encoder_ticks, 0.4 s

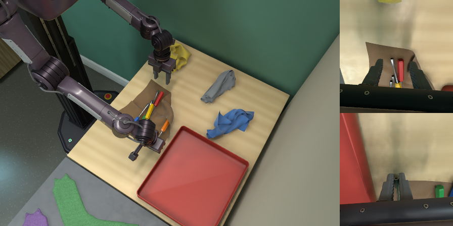R joints 17 -2 -1 54 -23 -69 -70, 512 -140 827, 1 16 -99, -100 -4 -2, 9. L joints -15 -3 -5 97 -13 -76 -74, 381 134 876, 8 -13 -99, 100 0 8, 50. Torso joints 945. Base. Camera 799 -510 1957, -24 42 -88, 85 53 2
2246,2028,2033,2663,1791,1262,1257,9,1876,2011,1995,3149,1903,1180,1202,50,945,0,0,2048

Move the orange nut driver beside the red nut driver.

2247,2027,2033,2662,1791,1262,1257,0,1890,2012,1974,3137,1936,1174,1235,50,945,0,0,2048
